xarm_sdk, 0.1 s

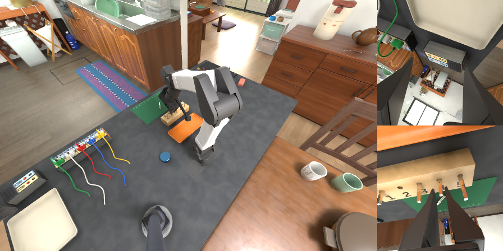R 340 -347 66, 43 5 -90, -8 100 1, 15. L 316 339 106, 60 -33 -73, 12 94 -32, 75. Camera -105 -51 638, 45 -41 -79, -68 -73 0
right.set_servo_cartesian([339.8, -347.2, 66.3, 179.1, 25.8, -176.1])
right.set_gripper_position(174)
left.set_servo_cartesian([316.4, 339.5, 106.0, -156.2, 37.1, -172.3])
left.set_gripper_position(850)

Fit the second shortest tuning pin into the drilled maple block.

right.set_servo_cartesian([341.0, -347.4, 60.7, 178.9, 25.6, -176.3])
right.set_gripper_position(180)
